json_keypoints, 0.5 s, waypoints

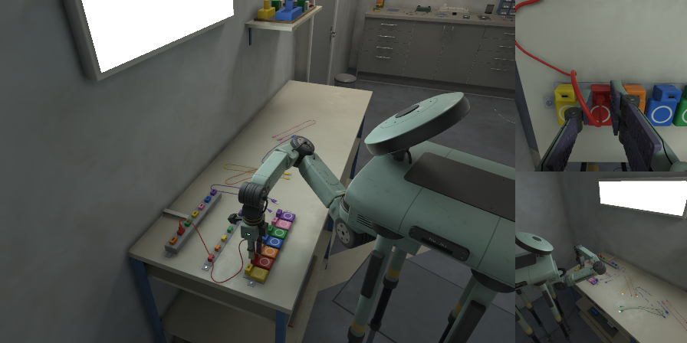R 476 230 913, 0 0 -100, 31 -95 0, 23. Base. Camera -64 833 1810, 53 -62 -57, -76 -65 -1
{"arm": {"points": [475.6, 230.0, 1032.8, 469.3, 250.4, 912.8, 482.6, 209.8, 912.9]}, "base": [0.0, 0.0, 0.000]}

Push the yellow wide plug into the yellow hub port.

{"arm": {"points": [475.3, 229.7, 1127.3, 469.0, 250.0, 1007.3, 481.9, 209.2, 1007.4]}, "base": [0.0, -0.1, 0.000]}
